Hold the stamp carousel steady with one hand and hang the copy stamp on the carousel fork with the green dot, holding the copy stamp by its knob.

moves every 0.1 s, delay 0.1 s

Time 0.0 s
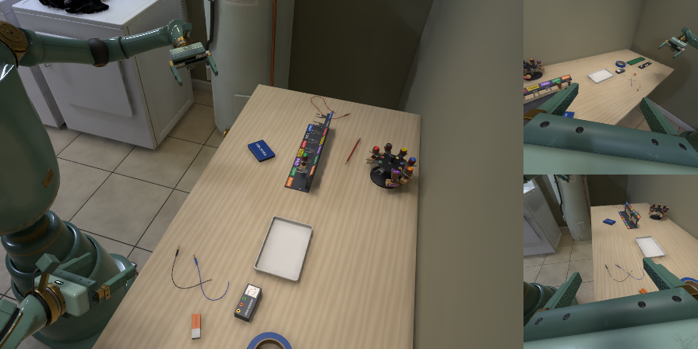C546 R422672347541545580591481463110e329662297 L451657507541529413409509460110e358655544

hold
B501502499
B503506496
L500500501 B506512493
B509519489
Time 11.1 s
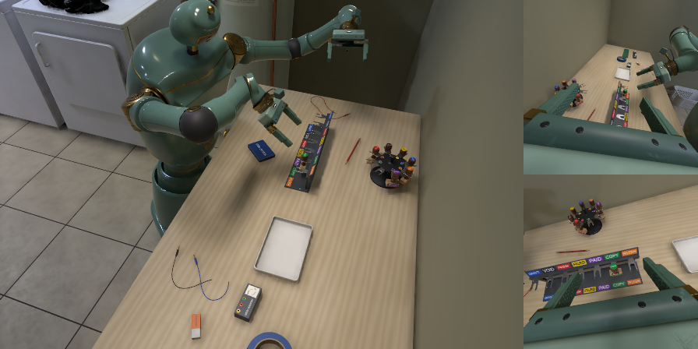C546 R530693479572565476468500405110e461643428 L576656539484529406402508519110e538687620

R499514500e506513498 L500500500e508511496
R499512500e505510498 Le507509496
R499510500e504508499 Le506508497
R499509500e504507499 Le505507498
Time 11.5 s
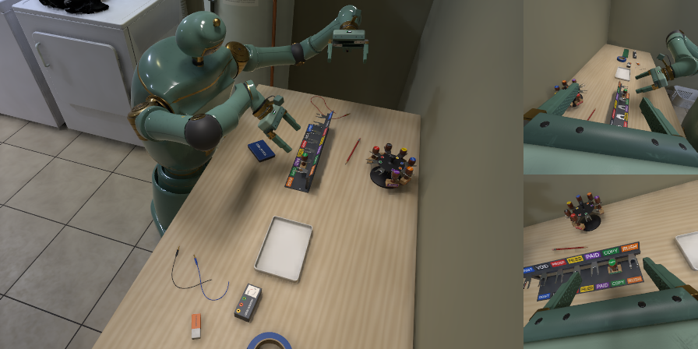C546 R530699479572565476468500405110e464648427 L576657539484529406402508519110e542692618

R499508500
R499506500e502504500 L499501500e502504498
R499504501e502502500 L499501500e502505498
hold
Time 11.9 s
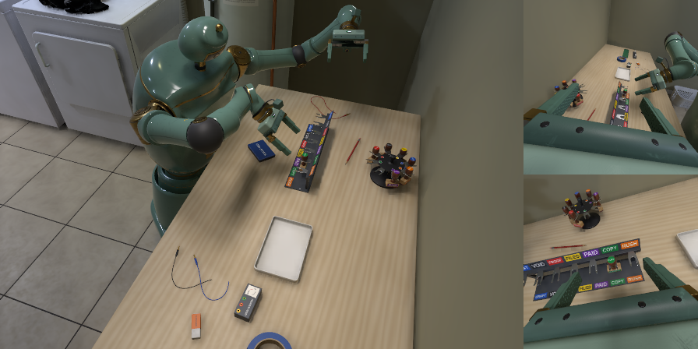C546 R529702479572565476468500405110e465650427 L576657539485529406402509519110e543694618

R500501500500500499500
hold
hold
L500500500
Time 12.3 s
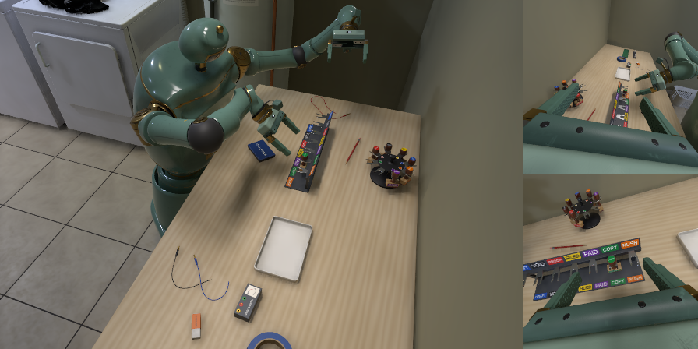C546 R529703479573564476468501405110e465651427 L576657539484529406402509519110e544694617

hold
R500500500499500500485
R503504499
R507508498500500500465
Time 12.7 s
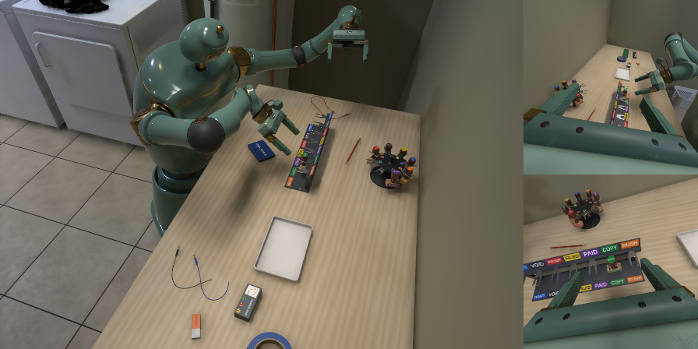C546 R530703479573564475468500405095e465651427 L576657539484529406402509519110e544694617

R510512496
R512515495500500500479
R512514496
R511512497500500500494
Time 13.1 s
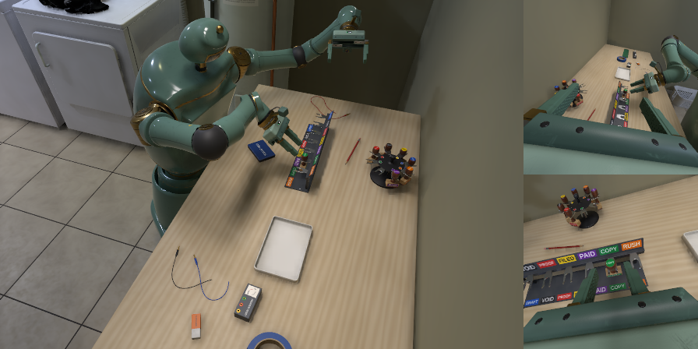C546 R535709477573564475468500405046e467656426 L576657539484529406402508519110e544694617

R509510497
R509509496
R509509497
R509508497
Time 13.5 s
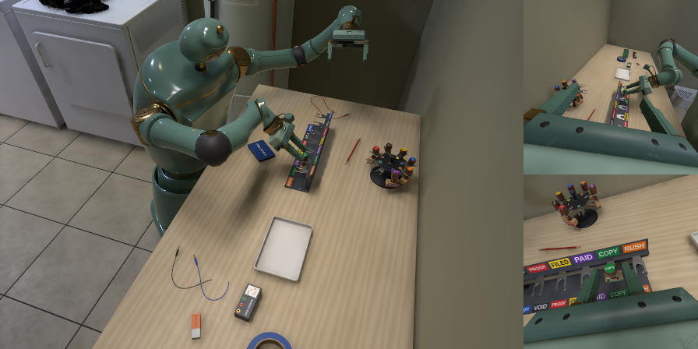C546 R539714476572564475468500405040e469661426 L576657539484529406402508519110e544694617

hold
hold
R499499500
hold
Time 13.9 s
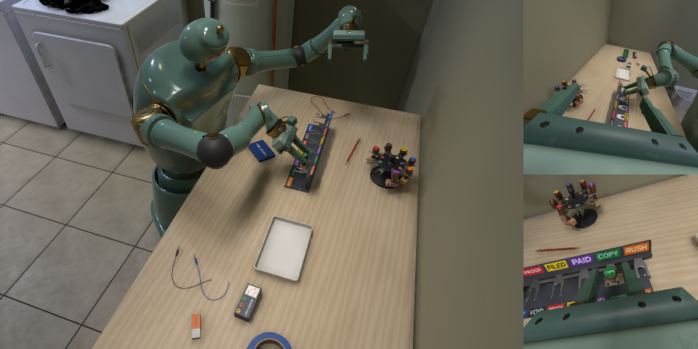C546 R541715475573564475468499405040e470663426 L576657539484529406402508519110e544694617

R500500500500501500460
hold
hold
hold
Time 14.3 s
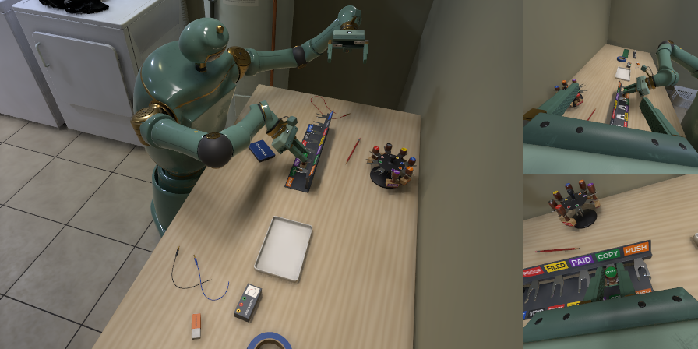C546 R541715475572564475467499405023e470663426 L576657539484529406402508519110e544694617

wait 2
R497496501 L503504495501499500497
R494493502 L507509488503497501490
R488494504 L511515481504495501500
R481497506500499500500 L515519475506494501493
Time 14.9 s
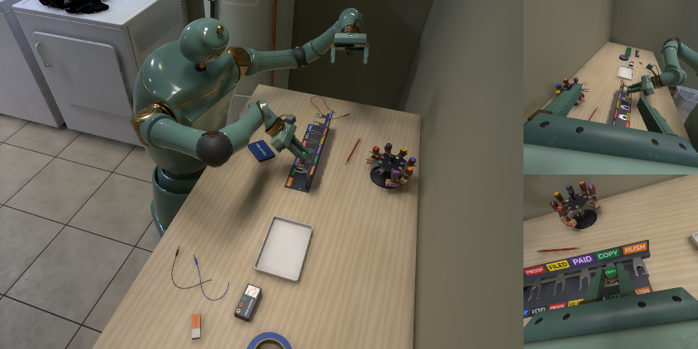C546 R539714476572564475467499406023e470662426 L578660535487532406402507516100e545695616

R478497508 L517523472507493501500
R480493507 L517523471507492501493
R484480508500498501500 L517523471507492502500
R491465508500497501500 L518523471507492502492
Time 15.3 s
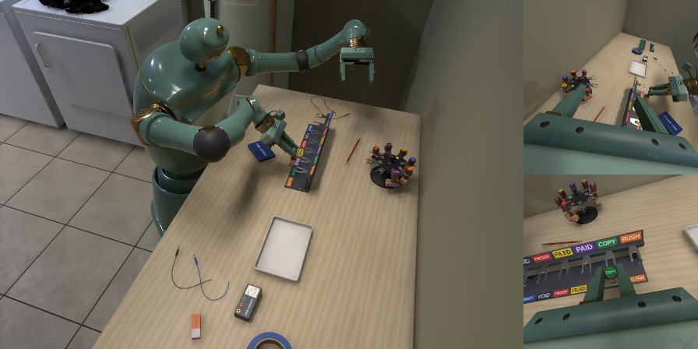C546 R531711479573564476469500405023e468657427 L586670523496541409400504506086e547696609

R507458505500496500500 L518522471507492501500
R525458501500495500500 L518523471507492501493
R538466496500495500500 L519524471507492501500
R546476494500495499500 L518524471507493501493
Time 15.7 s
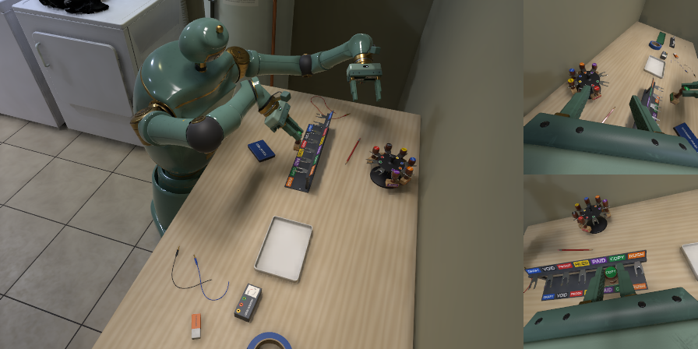C546 R537694480573565480475499403023e465650427 L594680510504551414400501495071e551695600

R551488494500495499500 L518523471507492501500
R553499494500495499500 L518523471507492501493
R551510494500495499500 L518523472507492501500
R548519495501495498500 L518523472507492502493
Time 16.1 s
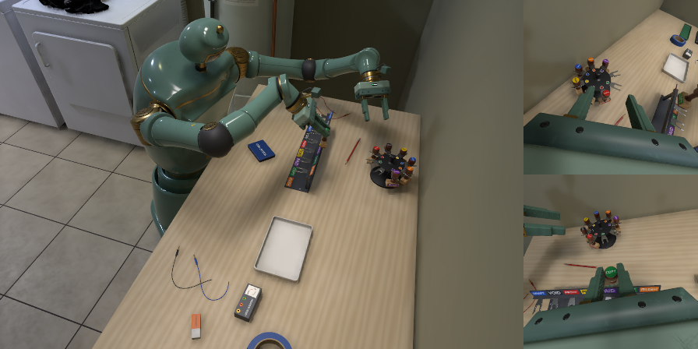C546 R559690477574565485482499402023e471657430 L602691497512560421401500485057e553694588

R545528496501496498500 L517522473506492501500
R542533497500496499500 L516520474506493501496
R536534498499495499500 L514517478506494501500
R529533499500496499500 L511513483504495500500
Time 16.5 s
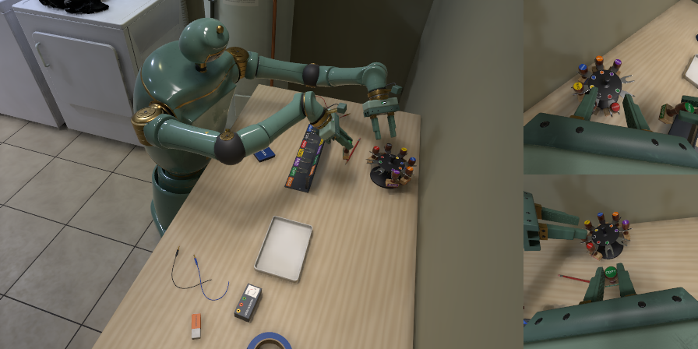C546 R579703475575565491488500401023e479669436 L610700485518567428403499475046e554692574

R521527499500497499500 L507509488503496500500
R514518500 L505506492502497500500
R507509501500499499500 L502502496
L500500499500500500497
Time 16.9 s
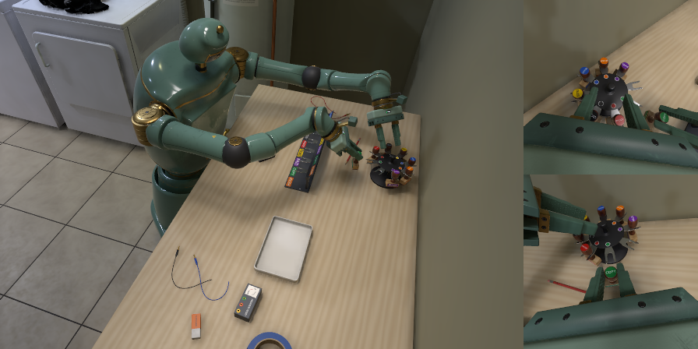C546 R587713475576565494492500400023e483678441 L613705480521570432405500470046e553690566

L499499501500500500497
hold
R499500500
hold
hold
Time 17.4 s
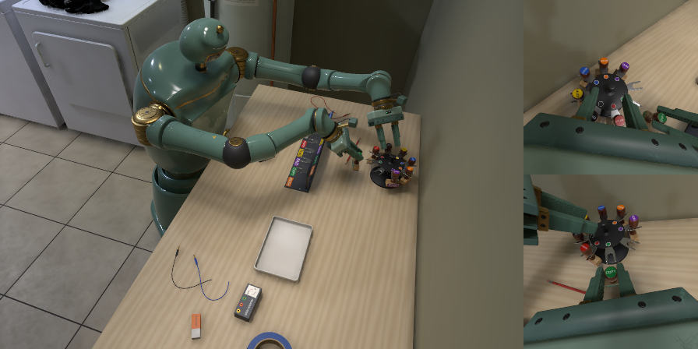C546 R588713475576564494492500400023e484679442 L613705480521570432405500470043e553690565

hold
hold
hold
R499498501 L499498500
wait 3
L501505494500500500495
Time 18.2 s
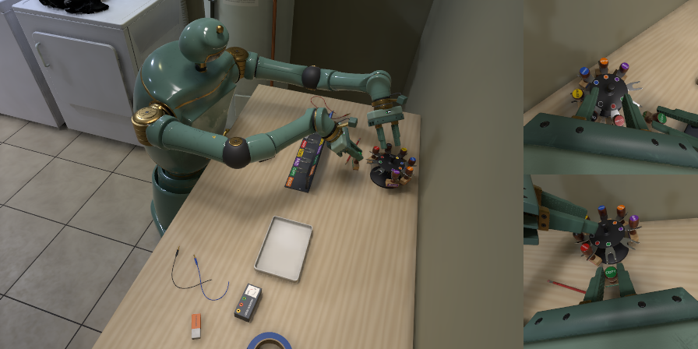C546 R588713475576564494492500400023e484679442 L613704480521570432405500470043e553690565

L503511487500499500493
L503513486
L503511488
L503509490
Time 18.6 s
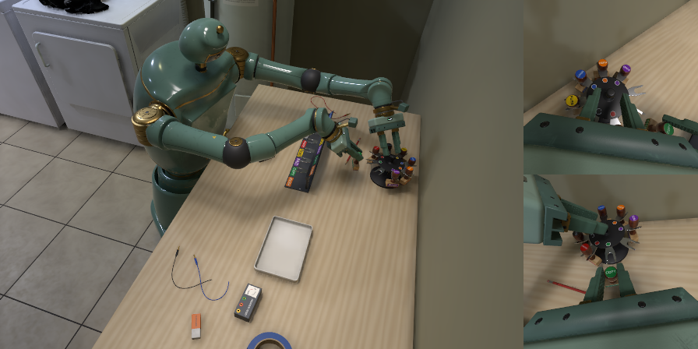C546 R588713475576565494492500400023e484679442 L614709475521571432405499469036e552690560

L501507491
L501504495
hold
hold
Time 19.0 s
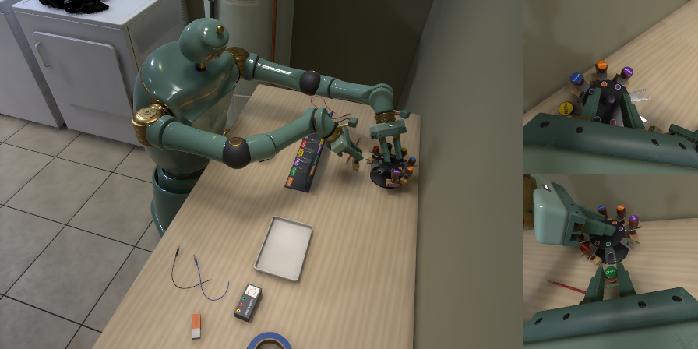C546 R588713475576564494492500400023e484679442 L615712472522571432405499469036e550689555

hold
L499499500500500500464
hold
hold
L499499501
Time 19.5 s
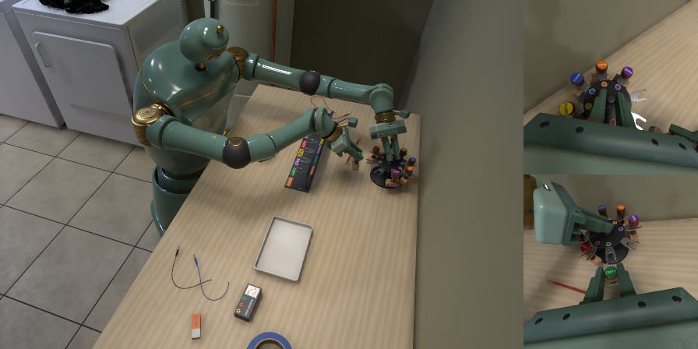C546 R588713475576564494492500400023e484679442 L615712472522571432405499469017e550689555

hold
hold
R507499499
R514500498
R514500500
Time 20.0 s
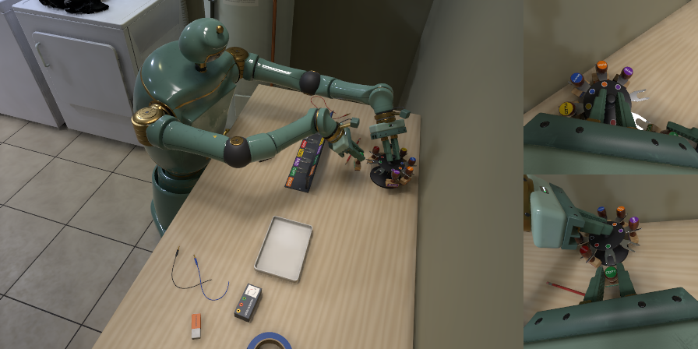C546 R590713475576565494492500400023e484679443 L615712472522571432405499469017e550689555

R511499499
R510499500
R509499500
R509498500
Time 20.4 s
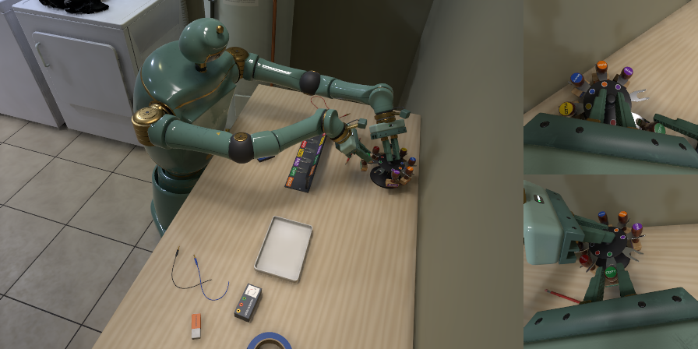C546 R595714474576565494492500400023e487680449 L615712472522570432405499469017e550689555

R509498500
R507500501
R505502501
R502503501
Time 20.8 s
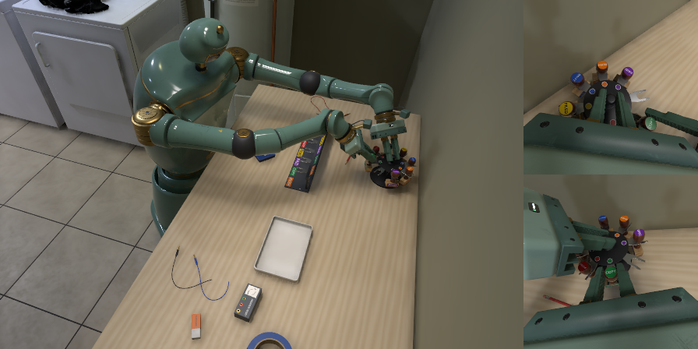C546 R599714474576564494492499400023e488680454 L615712472522570432405499469017e550689555

R500504501
hold
hold
hold
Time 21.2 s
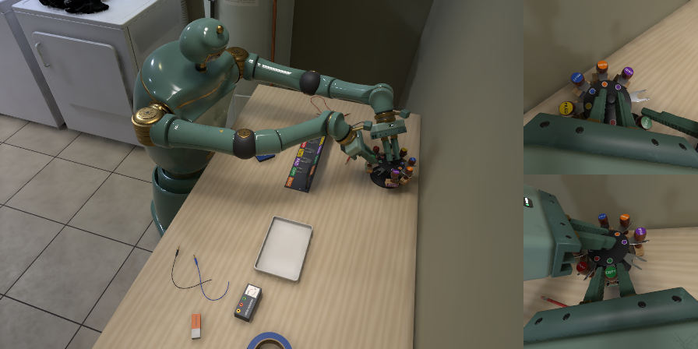C546 R599715474576564494492499400023e489681455 L615712472522570432405499469017e550689555

R499499501500499500515
hold
hold
hold
hold
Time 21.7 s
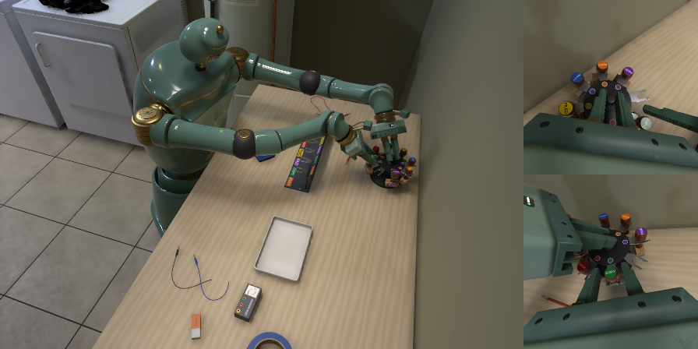C546 R599715474576564494493499400038e489681455 L615712472522570432405499469017e550690555

hold
L499499500500500500519
R500499500
hold
hold
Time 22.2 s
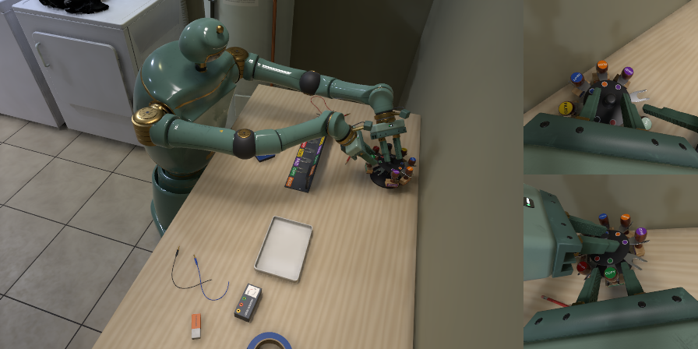C546 R600715474576564494493499400038e489681455 L615712472522571432405499469036e550690555

R495494501 L498494504
R489486501 L496485509
R482476499 L496475516e505498516
R476467497e488478473 L496467522
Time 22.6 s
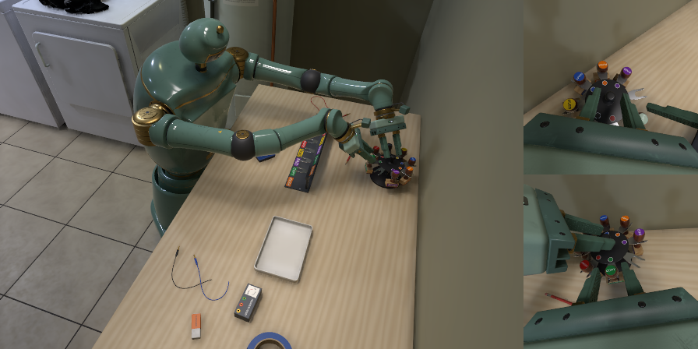C546 R597712474576564494493499400038e488680452 L614708474522570432405500469036e551689558

R474466495 L498467525
R476468494 L499469525
R481476494 L500476520
R486482495 L500483515
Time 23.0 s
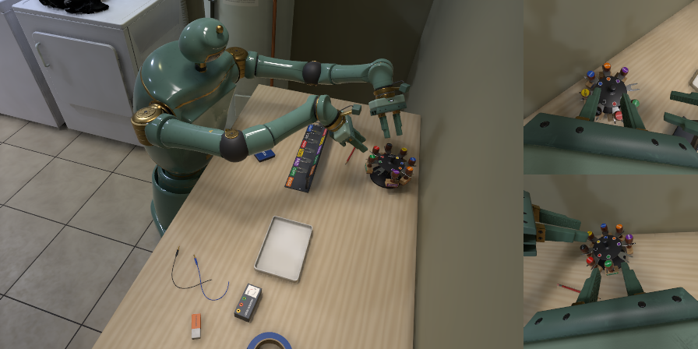C546 R586698472577564494493500400038e482671441 L614695485522570432405500469036e553685567

R491488497 L500489509
R496494499 L499494504
hold
hold
